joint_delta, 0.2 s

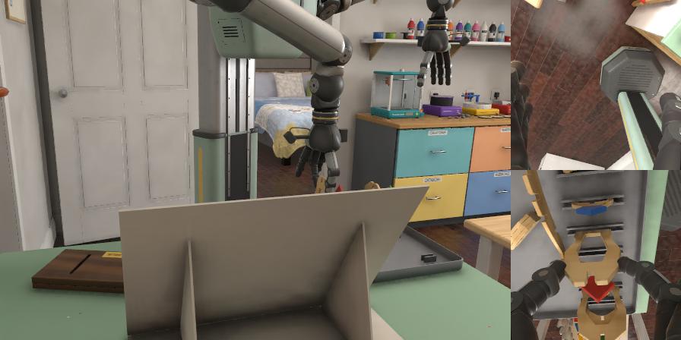R joints 82 39 -113 115 -67 -17 14, 405 -174 143, 0 1 -100, -87 50 0, 49, tips 0 -38 145, 23 94 136, 0 29 146, -23 91 138. L joints 132 65 -129 124 -81 14 -126, 424 350 371, 0 0 -100, 0 -100 0, 126, tips 0 76 145, 23 -74 147, 0 -74 147, -23 -74 147. Torso joints 841. Base. Camera 1003 -1040 439, -67 70 -25, 72 69 1

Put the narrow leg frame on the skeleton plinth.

R548527507527475541523485t500519496i500493504m500476492r500498501 L499500500501501499501500 T501 B500500500
